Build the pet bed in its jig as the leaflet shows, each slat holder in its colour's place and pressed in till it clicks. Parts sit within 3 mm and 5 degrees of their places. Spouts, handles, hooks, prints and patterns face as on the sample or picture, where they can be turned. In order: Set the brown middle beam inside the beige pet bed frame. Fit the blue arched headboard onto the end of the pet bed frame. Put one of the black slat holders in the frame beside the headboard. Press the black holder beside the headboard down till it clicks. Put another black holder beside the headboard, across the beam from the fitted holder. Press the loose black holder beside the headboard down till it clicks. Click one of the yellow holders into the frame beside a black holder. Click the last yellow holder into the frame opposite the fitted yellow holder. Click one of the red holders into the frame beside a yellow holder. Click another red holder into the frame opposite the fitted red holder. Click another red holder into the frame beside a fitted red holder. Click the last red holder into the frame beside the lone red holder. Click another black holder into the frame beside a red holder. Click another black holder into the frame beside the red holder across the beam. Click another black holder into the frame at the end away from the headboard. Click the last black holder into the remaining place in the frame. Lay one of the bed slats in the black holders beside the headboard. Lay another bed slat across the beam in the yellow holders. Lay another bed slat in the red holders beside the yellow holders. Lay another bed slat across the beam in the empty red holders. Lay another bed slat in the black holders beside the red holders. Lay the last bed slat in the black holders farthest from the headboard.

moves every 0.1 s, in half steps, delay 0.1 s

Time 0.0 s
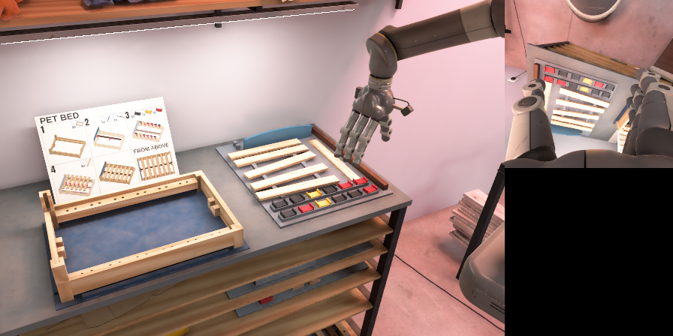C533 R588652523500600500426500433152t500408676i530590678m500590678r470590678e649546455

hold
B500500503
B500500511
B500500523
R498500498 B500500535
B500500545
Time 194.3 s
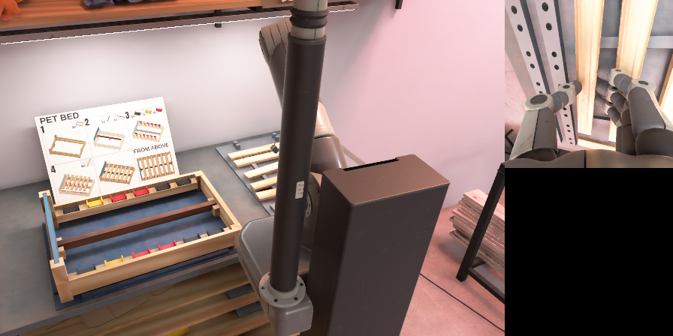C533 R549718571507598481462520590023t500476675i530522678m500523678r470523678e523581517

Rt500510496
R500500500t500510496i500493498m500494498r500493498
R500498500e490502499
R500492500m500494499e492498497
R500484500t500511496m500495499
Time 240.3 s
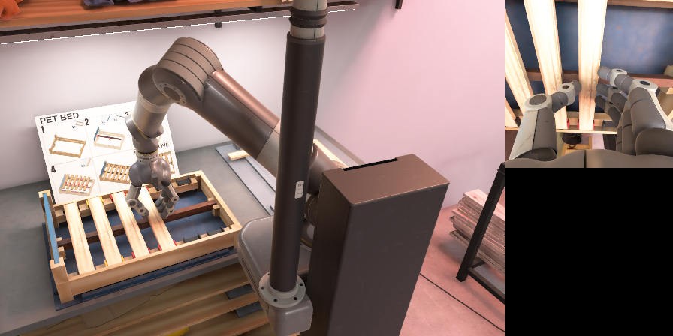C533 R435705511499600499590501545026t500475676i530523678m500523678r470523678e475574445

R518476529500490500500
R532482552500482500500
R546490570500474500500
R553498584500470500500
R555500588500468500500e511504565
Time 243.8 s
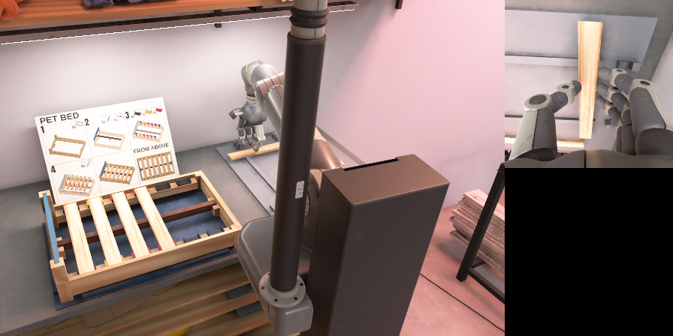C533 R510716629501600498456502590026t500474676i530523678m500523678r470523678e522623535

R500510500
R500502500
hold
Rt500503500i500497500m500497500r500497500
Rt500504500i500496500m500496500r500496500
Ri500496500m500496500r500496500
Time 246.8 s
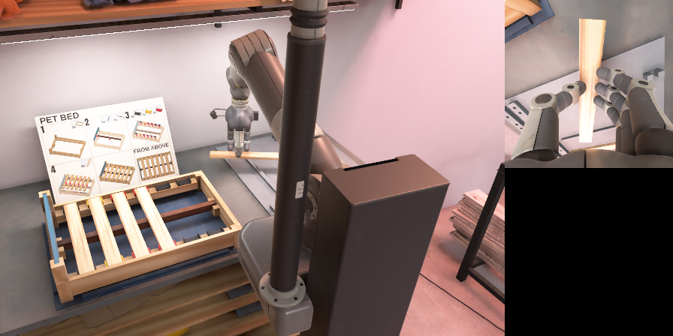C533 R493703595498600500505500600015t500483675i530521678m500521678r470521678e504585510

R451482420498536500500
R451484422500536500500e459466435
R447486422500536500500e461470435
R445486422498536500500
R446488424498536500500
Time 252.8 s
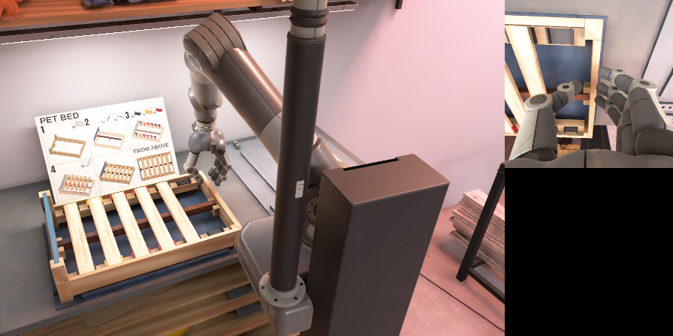C533 R477700551499600499590501543026t500474676i530524679m500523678r470523678e487570475

R593502559
R593504559e522510550
R593504557502502500500
R591504557
R593504559
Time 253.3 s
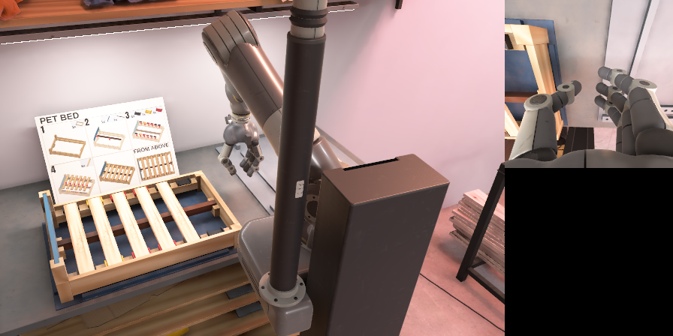C533 R503701567499600499590501543026t500474676i530524679m500523678r470523678e495572490

R593504559
R591504559
R593504557500502500500
R593504557
R591504559
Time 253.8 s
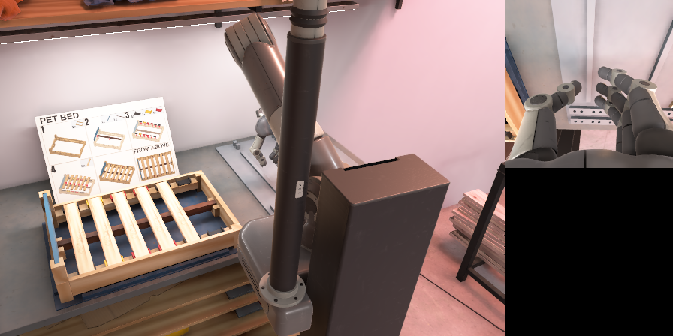C533 R529703584499600499591501542026t500474676i530524679m500523678r470523678e506578506

R591504557
R593504557
R593504559502502500500
R591504557e550540548
R591506557e552544546
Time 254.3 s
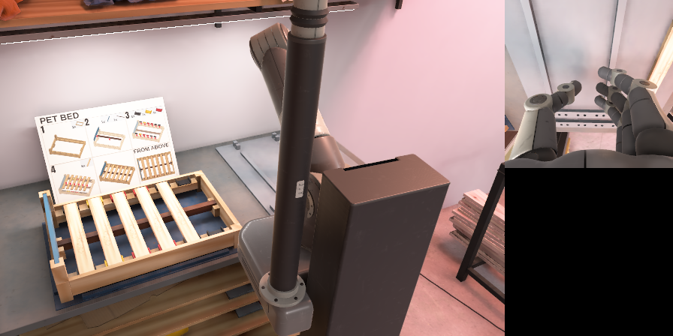C533 R554704600499600499591501541026t500474676i530524679m500523678r470523678e521588521

R591506557
R593504557
R593504559
R589508555502502500500
R578512550
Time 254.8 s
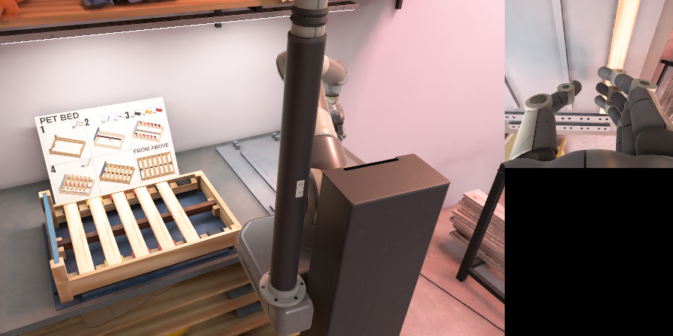C533 R580705616499600499591501541026t500474676i530524679m500523678r470523678e540603533

R561516539
R538522525
R517524511
R504516504
hold
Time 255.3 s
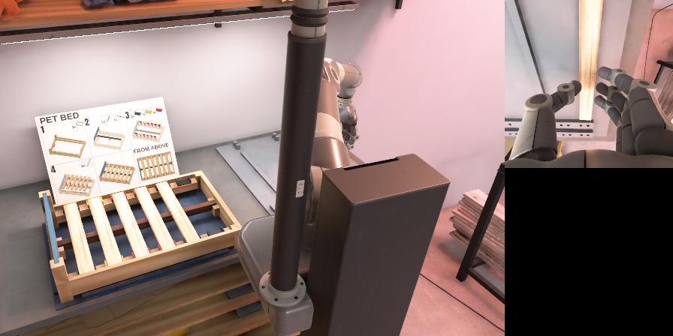C533 R589711622499600499591501540026t500474676i530524679m500523678r470523678e550614536

hold
hold
R498526500
R498550502
R500548502
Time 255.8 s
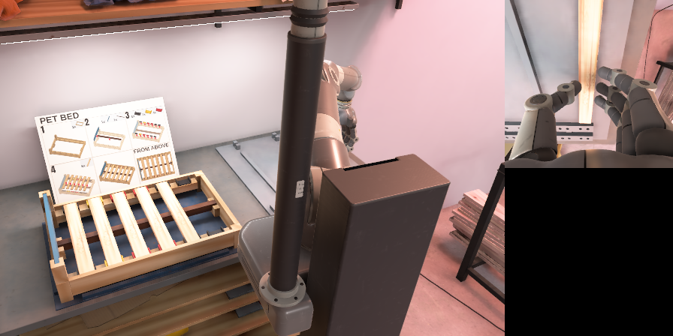C533 R589715622499600499591501540026t500474676i530524679m500523678r470523678e550615537

R502526502
R500512498
hold
hold
Rt500504500i500495499m500496500r500496500
Rt500505500i500494499m500495500r500495500
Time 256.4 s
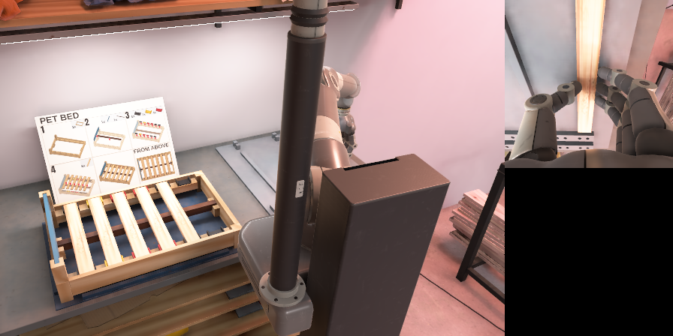C533 R589720622499600499591501540025t500475676i530524679m500523678r470523678e551619538

Ri500494500m500495500r500495500
Rt500505500i500499500m500499500r500499500
Rt500505500i500501500m500501500r500501500
Rt500505500
Rt500501500i500498500m500498500r500498500
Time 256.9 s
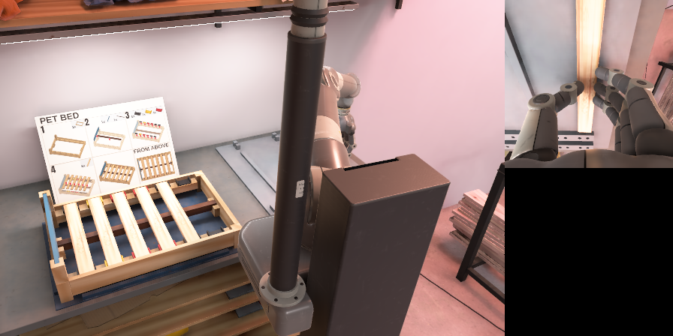C533 R589719622499600500591501540017t500480676i530519678m500520678r470520678e551619538

Rt500504498i500496499m500496499r500495499
Rt500508496i500494498m500494498r500494498
Rt500509496r500494498
R502504500
R502500500
R502496500
R502486500
R498476498
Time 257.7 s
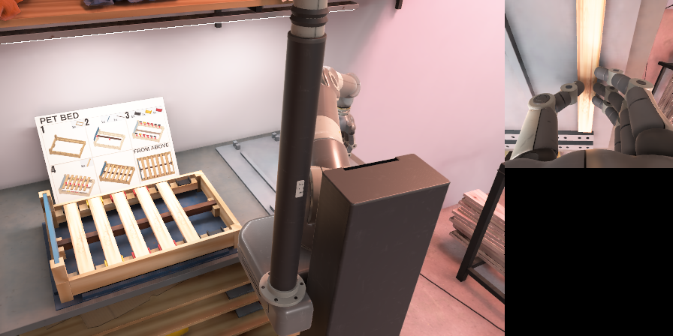C533 R589719622499600499591501540015t500480676i530518678m500518678r470518678e551618537

R487470489
R472472478
R451474464e444440480
R432478449500500500500e427432472
R421482440e423430464
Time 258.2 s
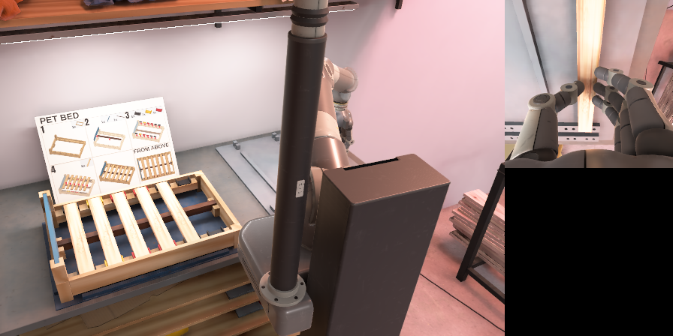C533 R583713618499600500591501540015t500480676i530518678m500518678r470518678e543608535

R417486437500498500500e428432460
R417486437e434438457
R414486435e438444455
R414486435e442448451
R415488437e446454450
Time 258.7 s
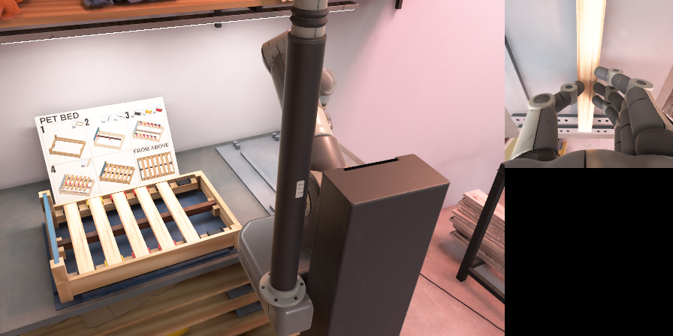C533 R561708600499600501591500541015t500480676i530518678m500518678r470518678e524589523

R417488437500498502500e450456448
R417486437
R415486437
R417488437
R417488437498498500500
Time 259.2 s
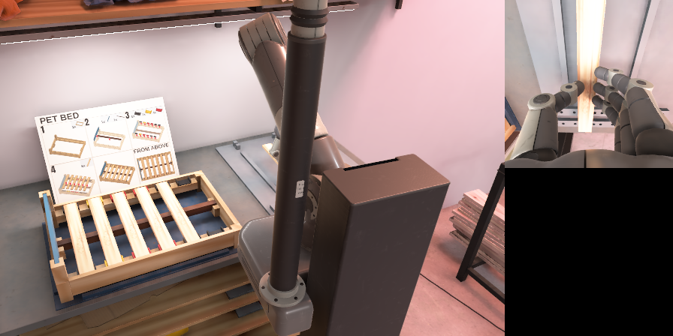C533 R537705582498600502591501542015t500480676i530518678m500518678r470518678e510576507

R417486437
R415486437
R415488437
R417488437500498500500
R417486437
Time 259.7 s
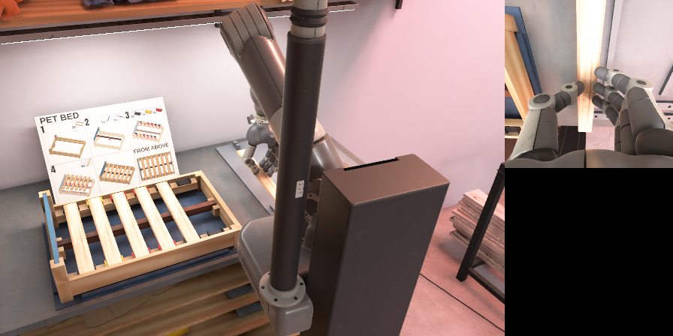C533 R511701562498600502590501543015t500480676i530518678m500518678r470518678e499566486

R416486435
R417488437
R415488437e477488438
R417488437500498500500e479492438
R417488437e485492439
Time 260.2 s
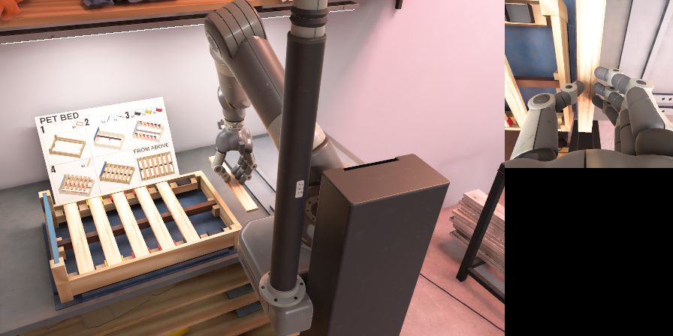C533 R488697544498600502590500544015t500480676i530518678m500518678r470518678e494562468

R419490438e487494445
R429496446e486498457
R442504455e485502467
R464516473500498502500e485508485
R483522487
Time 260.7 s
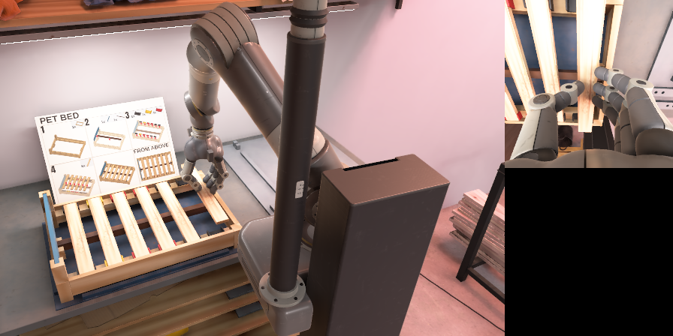C533 R468697529499600503590500544015t500480676i530518678m500518678r470518678e490562457

R496514496
R500504500
hold
hold
R500510500
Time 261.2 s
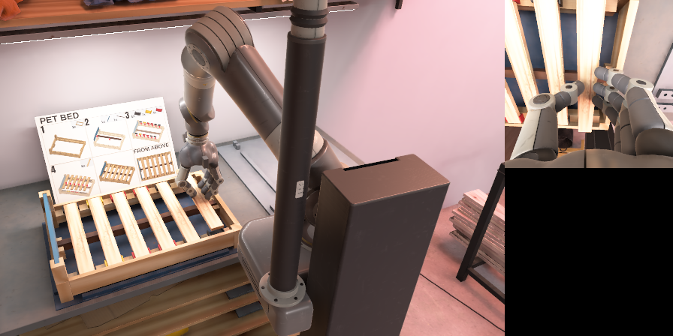C533 R467699529498600503589501545015t500480676i530518678m500518678r470518678e489563457

R502518498
R502518496
R500514496
R502510496
R504508496
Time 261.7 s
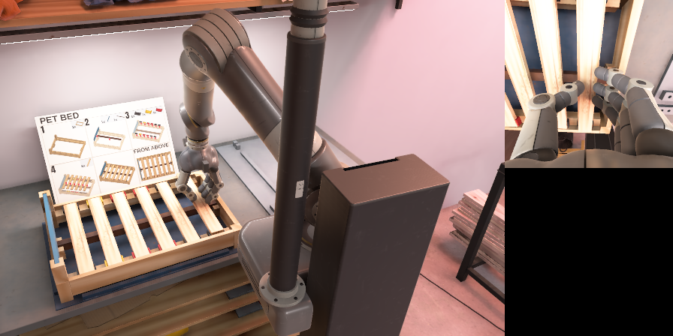C533 R467703528498600503589501545015t500480676i530518678m500518678r470518678e487564458

R502510498498500500500
R500512500494500498500
R500512500
R500510500496500498500
hold
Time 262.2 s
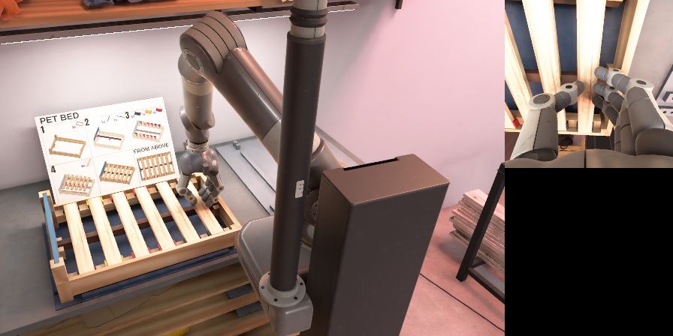C533 R468706528499600500589501545015t500480676i530518678m500518678r470518678e485566461

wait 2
Rt500506498i500498499m500498499r500498499
Rt500500499i500502500m500502500r500502500
Rt500495500i500505500m500505500r500505500
Ri500505501
Rt500495501i500504501r500504501
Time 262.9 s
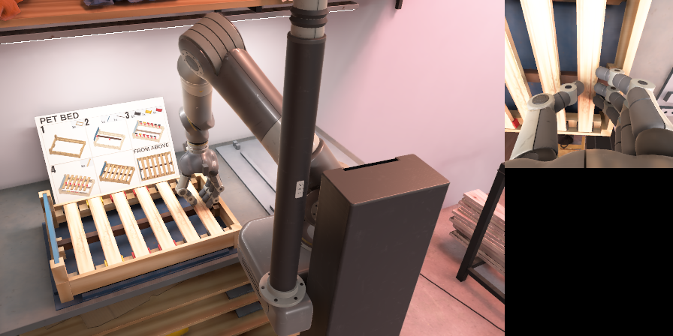C533 R468707528499600499589501545021t500478675i530522678m500522678r470521678e485567461

Rt500496500r500502500
R500488500t500497501
R500472500t500493501i500504500m500504501r500504500
R500456500t500487500i500512500m500512500r500512500
R500446498t500481500i500520500m500520500r500520500
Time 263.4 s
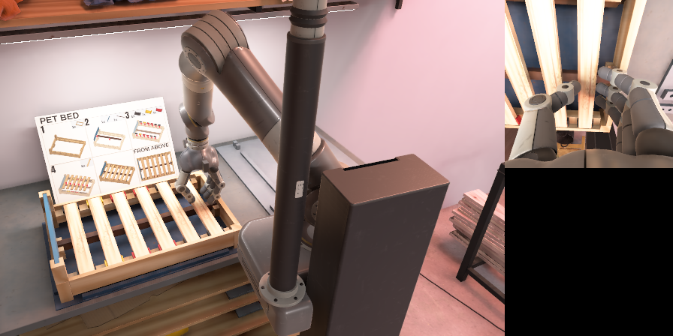C533 R468701527499600499589501545034t500470676i530528678m500527678r470527678e488564459

R505434490t500483500i500518500m500518500r500518500
R510424477m500512500
R517420464
R522424456
R524434452
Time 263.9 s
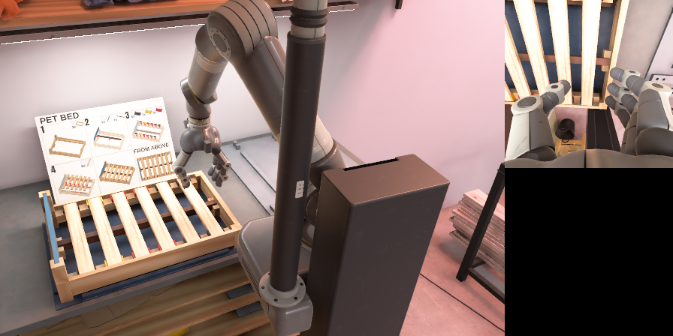C533 R470683522498600500589502545068t500454676i530545678m500545678r470545678e499555451

R522446454
R519462464
R512474475
R505488488
hold
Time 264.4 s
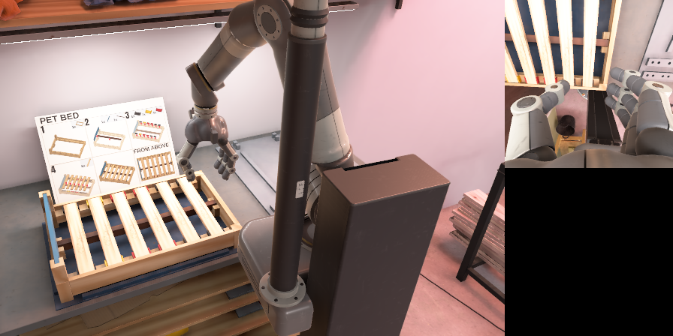C533 R475671512499600499589502545069t500453676i530545678m500545678r470545678e521545445

hold
hold
hold
hold
hold
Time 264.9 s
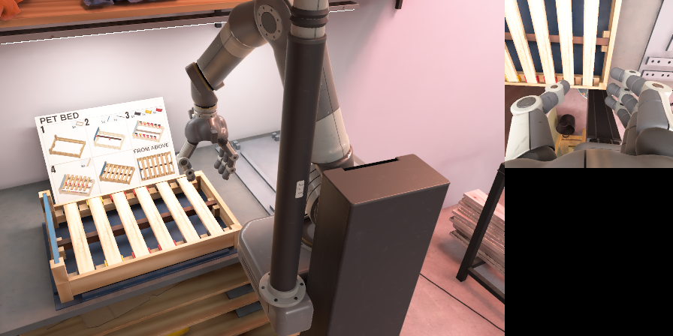C533 R475671512499600499589501545069t500453676i530545678m500545678r470545678e520545445

hold
hold
hold
hold
hold
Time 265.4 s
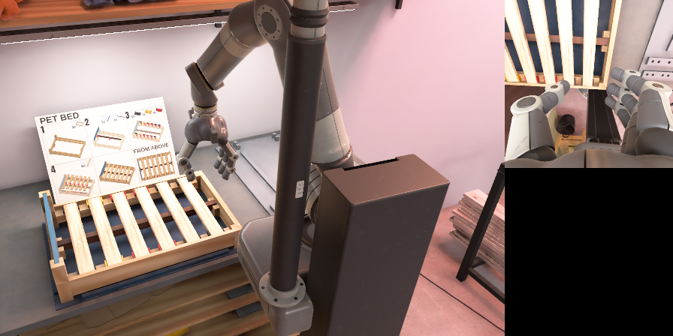C533 R475671512499600499589501545069t500453676i530545678m500545678r470545678e520545445

done
